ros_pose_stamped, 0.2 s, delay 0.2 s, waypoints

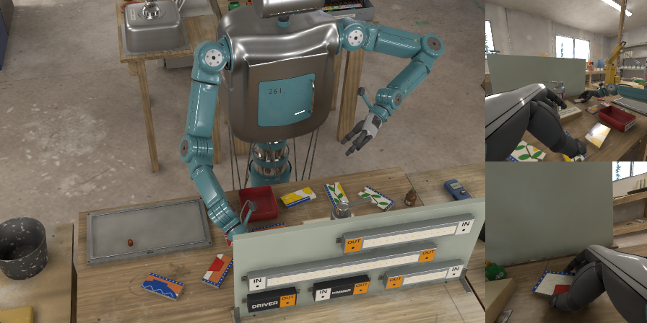R 658 -205 11, 30 76 -57, 93 -37 0, 32, tips 17 15 124, 16 78 125, 6 44 68. L 372 125 157, 0 -75 -66, -93 25 -29, 49, tips 15 -3 124, 15 -90 126, 6 -43 74. Base. Camera 1663 -593 1381, -72 21 -67, 28 96 -1
right_pose: {position: {x: 0.6583, y: -0.2045, z: 0.0114}, orientation: {x: -0.734, y: -0.499, z: -0.382, w: 0.258}}
right_gripper: {position: 0.0317}
right_thumb: {thumb_x: 0.0165, thumb_y: 0.0147, thumb_z: 0.1243}
right_index: {index_x: 0.0157, index_y: 0.0784, index_z: 0.1252}
right_middle: {middle_x: 0.0060, middle_y: 0.0443, middle_z: 0.0682}
left_pose: {position: {x: 0.3721, y: 0.1253, z: 0.1567}, orientation: {x: 0.508, y: -0.757, z: 0.343, w: 0.228}}
left_gripper: {position: 0.0493}
left_thumb: {thumb_x: 0.0147, thumb_y: -0.0025, thumb_z: 0.1244}
left_index: {index_x: 0.0152, index_y: -0.0905, index_z: 0.1256}
left_middle: {middle_x: 0.0062, middle_y: -0.0431, middle_z: 0.0743}
base: {forward: 0.0000, left: 0.0000, turn_left: 0.000}

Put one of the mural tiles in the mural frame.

right_pose: {position: {x: 0.6523, y: -0.2100, z: 0.0250}, orientation: {x: -0.733, y: -0.498, z: -0.384, w: 0.260}}
right_gripper: {position: 0.0178}
right_thumb: {thumb_x: 0.0167, thumb_y: 0.0357, thumb_z: 0.1207}
right_index: {index_x: 0.0171, index_y: 0.0569, index_z: 0.1213}
right_middle: {middle_x: 0.0060, middle_y: 0.0443, middle_z: 0.0656}
left_pose: {position: {x: 0.3760, y: 0.0973, z: 0.1740}, orientation: {x: 0.437, y: -0.842, z: 0.243, w: 0.204}}
left_gripper: {position: 0.0494}
left_thumb: {thumb_x: 0.0150, thumb_y: -0.0033, thumb_z: 0.1246}
left_index: {index_x: 0.0152, index_y: -0.0900, index_z: 0.1256}
left_middle: {middle_x: 0.0062, middle_y: -0.0432, middle_z: 0.0748}
